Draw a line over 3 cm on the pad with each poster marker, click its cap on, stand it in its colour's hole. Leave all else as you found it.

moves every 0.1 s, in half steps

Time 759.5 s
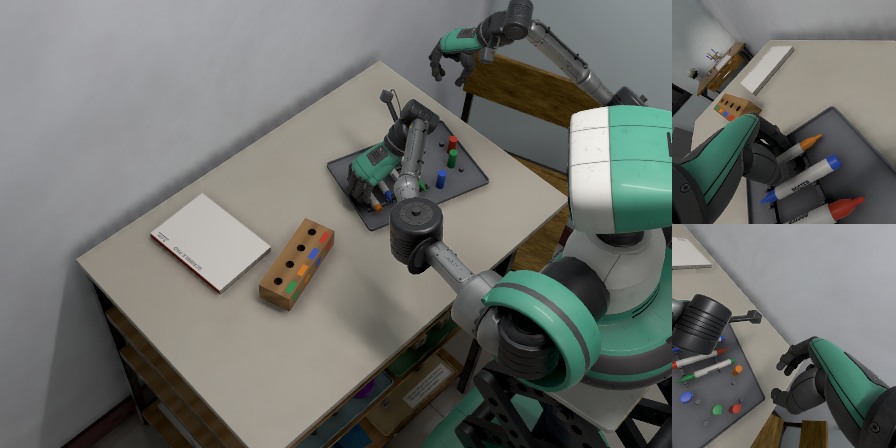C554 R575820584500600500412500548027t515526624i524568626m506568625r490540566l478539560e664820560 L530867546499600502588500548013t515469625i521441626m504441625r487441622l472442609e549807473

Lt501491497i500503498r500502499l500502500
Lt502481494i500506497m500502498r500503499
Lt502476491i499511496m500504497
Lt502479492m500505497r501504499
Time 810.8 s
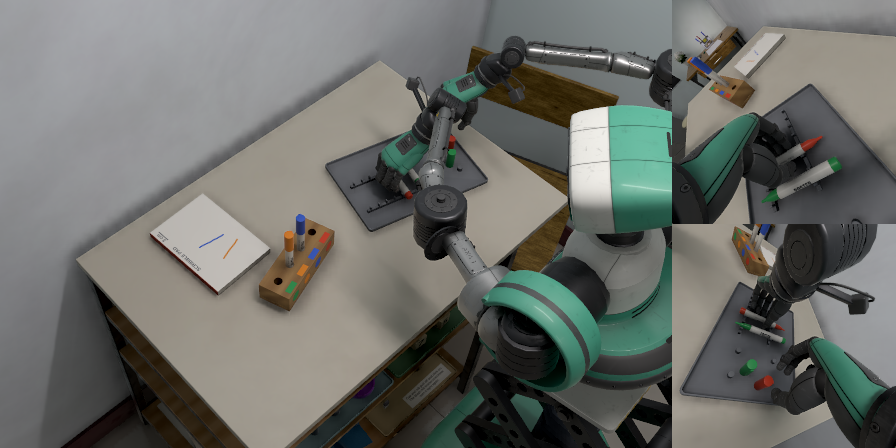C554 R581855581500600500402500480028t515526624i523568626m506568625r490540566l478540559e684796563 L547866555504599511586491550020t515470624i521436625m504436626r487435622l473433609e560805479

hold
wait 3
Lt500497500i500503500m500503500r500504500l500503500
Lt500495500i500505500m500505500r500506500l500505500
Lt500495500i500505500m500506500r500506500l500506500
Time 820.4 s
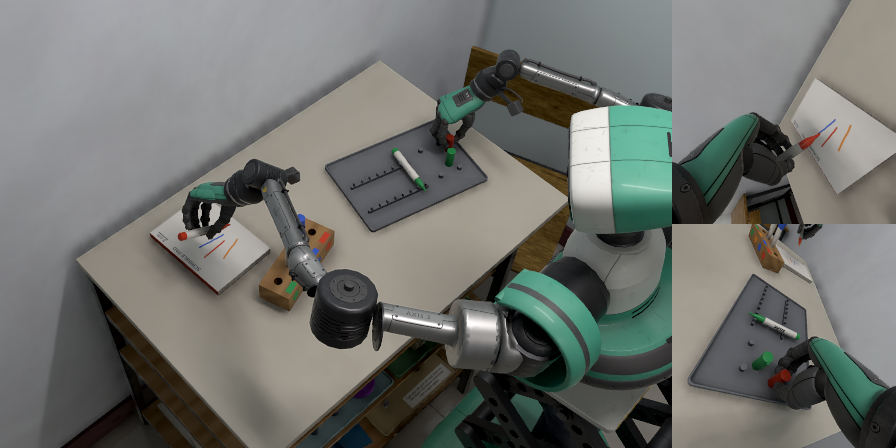C554 R582865579500600500404500472009t515535623i524560625m506558624r490540563l479540557e681822558 L451842497470589466569495428009t515465624i523441625m503441625r487441622l472445610e516784420

R500496500r500500497l500500498 L554494549522510471500
R500480500l500500498 L556496547522510471500
R502458499498500501500t503529486i496483493m500487493r500500497l500501498 L556498547523508468500i500520492m501510496
R502434499495500507500t503528487i496485494m500488494l500501498 L556496547523508468500
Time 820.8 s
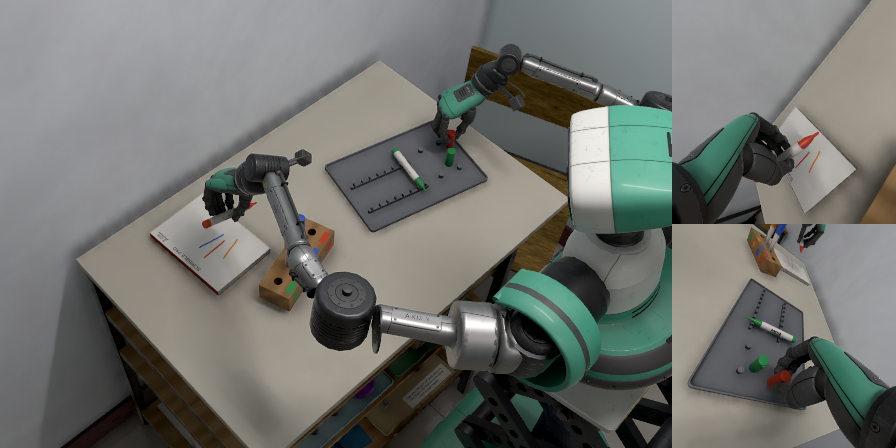C554 R582860580499600500404499472008t515535624i525559625m506558624r490540560l479540554e681821558 L464841509491598484562493422009t515465624i521441626m503441626r487442622l472445610e516786420

R499420498492502512500t503526488m500489494r500501497l500501498 L554496549523508468500e501508507
R485414494488506520500t503525489i496485494l500501498 L554496549523508468500e501508510
R468416487485506526500t502524490l500501498 L555498550524508469500
R446430480482506528500i496486495m499490495r499501499 L557500549522510471500
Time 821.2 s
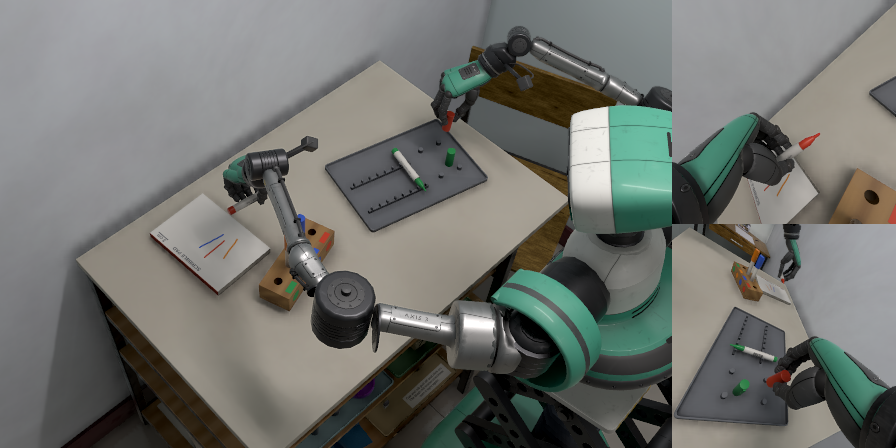C554 R578845578487599493404486476009t516535624i525560625m507558624r490541558l478541552e682818559 L474840518509600498557493418009t515465624i522441626m503441626r488441622l472445610e516788422

R431444474482506528500 L554500549522510471500
R420452470483506527500r499501499 L554500549523508468500
R420454470485506526500t501523491i498484494r500501499 L554500549523508468500
R420454470485506526500 L554498549523508468500
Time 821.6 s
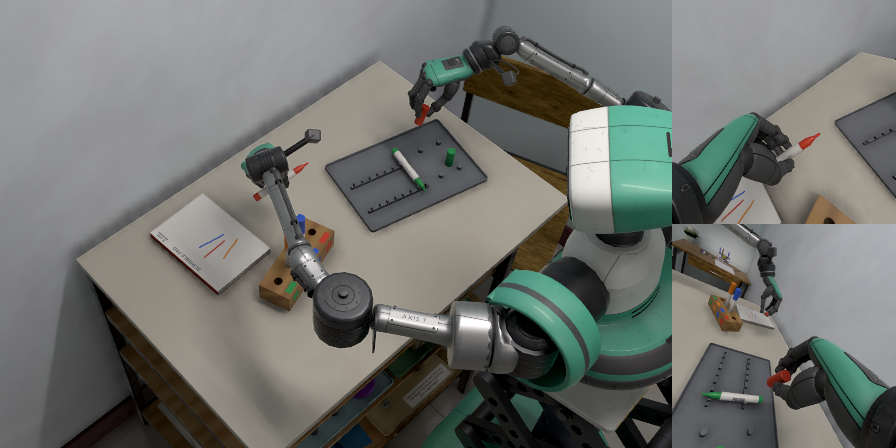C554 R560833571467592481408464483009t516535624i524560626m506558624r490542556l478542551e673822559 L487840530532594514549496413009t515465624i522441626m503441626r488441622l472445610e516794425

R420456470483508527500 L555500550523510468500e507528523
R420456470483508527500 L558500550524510469500
R422456469483506527500 L557500549522508471500
R422456469485506529500i496487495r500501499 L553500547522508471500t502467485m501510495r500505498
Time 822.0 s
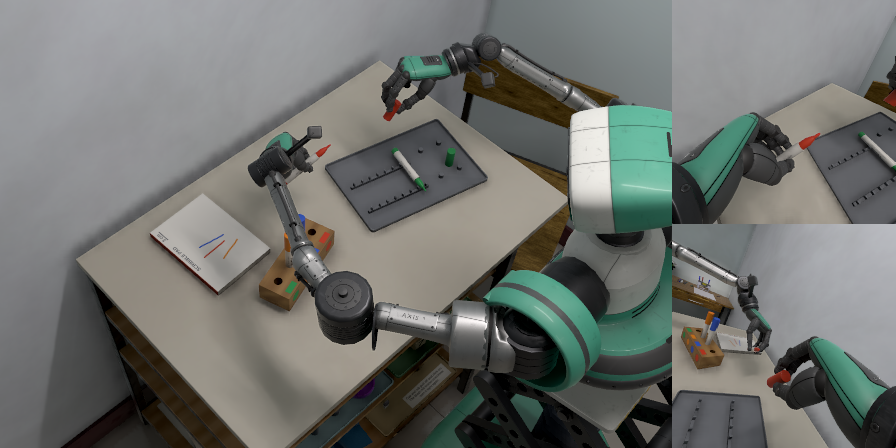C554 R543824565450582473416446492009t516535624i525559625m506558624r490542556l478542551e663826558 L499839541552581525543500410009t515465624i522441626m503441626r488441622l472445610e518800429

R423462471486506527500 L549500545521508472500
R435486476488506523500 L542502538518506475500
R452508480489506517500 L537500532514504480500
R477514488493504511500 L521500519508502488500
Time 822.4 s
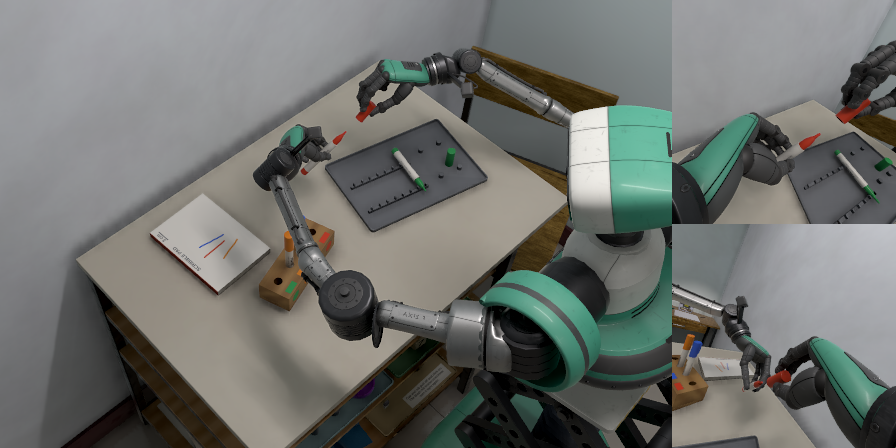C554 R530822560438572469424435501009t516535624i524560625m506557624r490543556l478542551e654831554 L507839549565569532540505408009t515466624i522441626m504441625r487441622l472445610e520807435

R493504495i498485494 L509498508
hold
hold
hold
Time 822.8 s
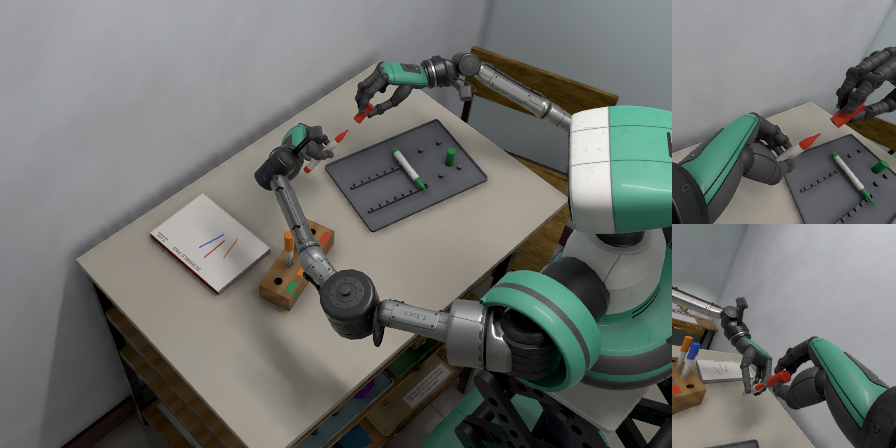C554 R530822560437571469425434501009t516535624i525559625m506558624r490543556l478542551e653832553 L508839549566568532540505408009t515466624i522441626m504441625r487441622l472445610e521808436

hold
R489512491503504503500
R480524483505508506500
R476530481
R477526488503504503500
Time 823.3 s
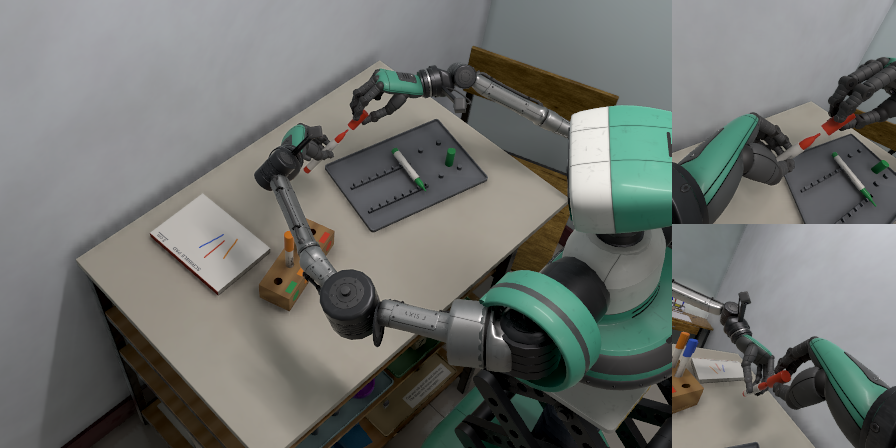C554 R527826557434570473427432502009t516535624i525559625m506558624r490543556l478542551e653835551 L508839549566568532540505408009t515466624i522441626m504441625r487441622l472445610e521808436

R477526491
R475528489e485504494
R478526490e485502494 Lt503467484i497520491
R479522491
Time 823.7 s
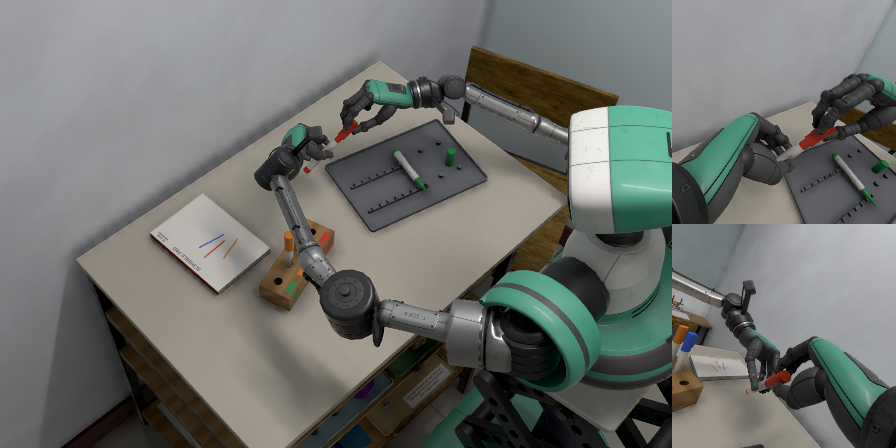C554 R522831555433570473427431502009t516535624i525559625m506558624r490543556l478542551e650836550 L508839549566568532540505408009t515466624i521441626m504442625r487442622l472445610e521808436

R485518492 L506494500
R492516494 L508490504
R495516494 L510486505
R494518492m499489494 L514480507
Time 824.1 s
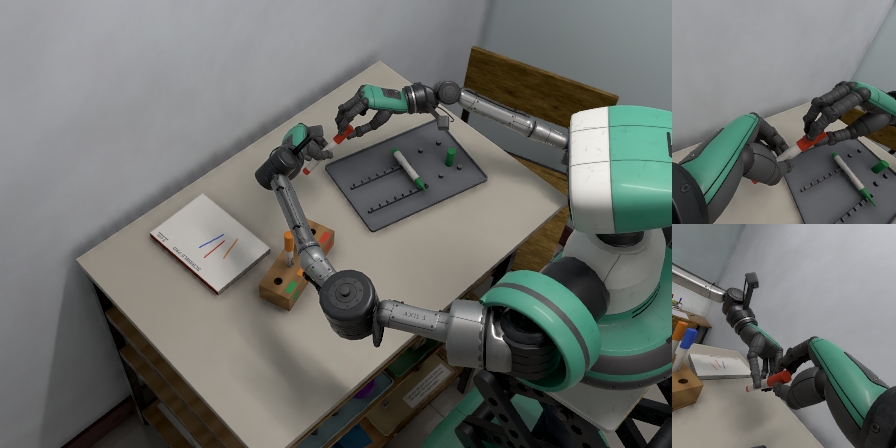C554 R520833555433569474428431502009t515535624i525559625m506557624r490543556l478542551e648837549 L508839549566568532540504408009t513466624i516441625m503442625r487442621l472445610e520808435

R492522491 L515478506502502499500
R489524491t502525489 L518476509
Rt503528487 Lt508466484i504519492
R492522491t504530487i496486495
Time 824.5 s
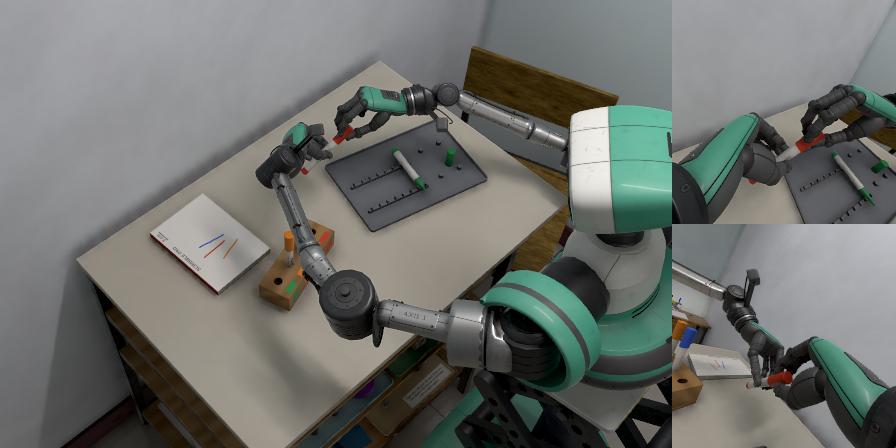C554 R520834555432569474428430502008t515534624i525558625m505557623r490543556l478542551e648837548 L508838549565569532540504409009t511465624i516441625m503441625r487442621l472445610e520807435

Rt504531485i496485494m500488494
Rt504531485
L518478509
R492518491 L515482508
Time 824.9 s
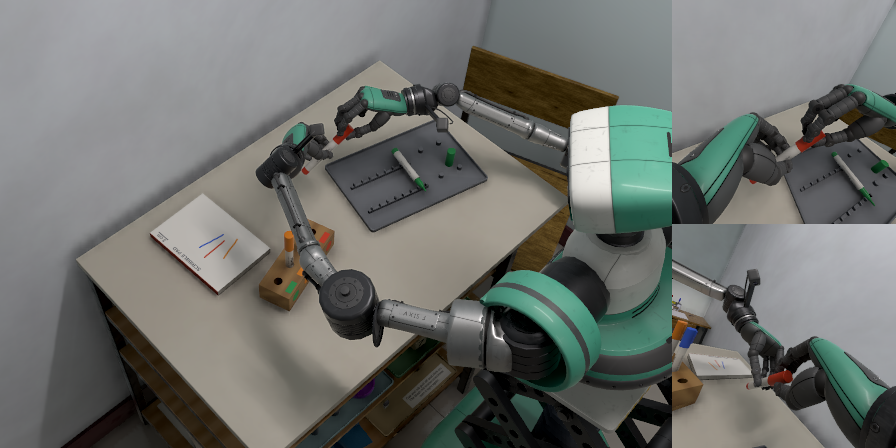C554 R520834555432569474429430502008t515536623i524560625m506557623r490543556l478542551e648838548 L508838549565569531540504409009t511465624i518440625m503441625r487442621l472445610e520807435

R496510493 L511488507
R498506494 L507496505
R500500497 L503500503
R502498499 L501502502e500496503
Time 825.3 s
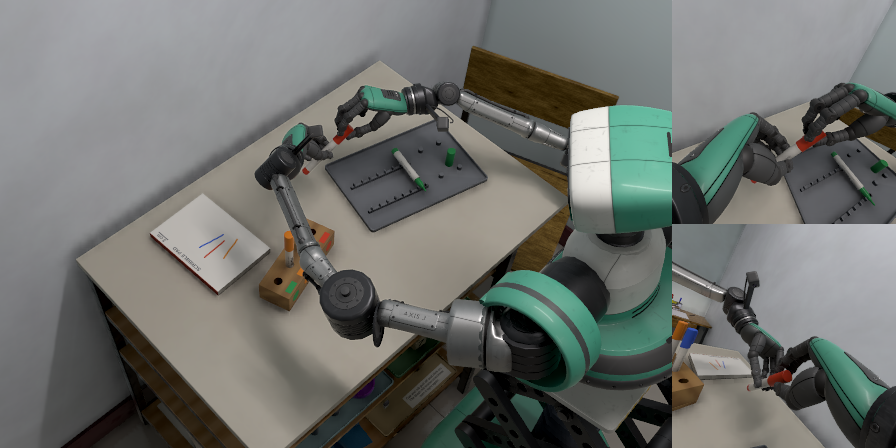C554 R520834554433569473428431502008t515536623i524560625m506558624r490543556l478542551e648837548 L508839549566568532539504408009t512465624i519441625m504441625r487442621l472445610e521808436

R503494500 L500502500
R504492499
hold
R503494500t504529486
